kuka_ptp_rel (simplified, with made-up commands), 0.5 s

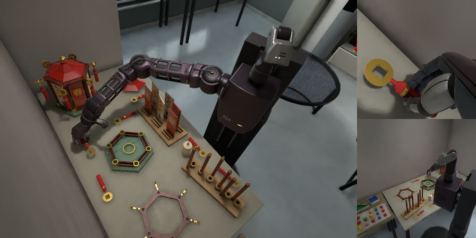R joints 72 78 -93 72 82 -33 17, 495 -528 38, 0 0 -100, 96 -27 0, 13, tips 13 27 105, 20 51 106, 6 52 105, -8 33 49, -18 34 44. Torso joints 609. Base. Camera 741 21 910, -57 -25 -78, -54 83 12

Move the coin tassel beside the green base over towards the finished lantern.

PTP_REL {A1 -6.68, A2 -0.23, A3 5.38, A4 -14.13, A5 26.24, A6 -0.90, A7 -33.41}
GRIP(0.0)
SET_ring({ring_x 0.1, ring_y 1.8, ring_z -1.6})
SET_little({little_x -0.4, little_y 1.3, little_z -1.1})
